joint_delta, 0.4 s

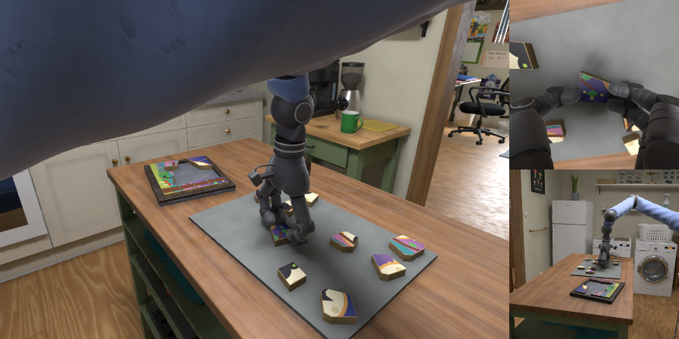R joints 119 41 -119 120 -69 14 91, 668 -201 26, 1 3 -100, 25 97 3, 42, tips 0 -33 159, 15 32 161, -15 32 160. Torso joints 581. Base. Camera 259 -584 403, 60 70 -39, 76 -65 0

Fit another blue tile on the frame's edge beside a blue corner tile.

R503501502500497504500485t500506498i500496498m500495498 B500500500
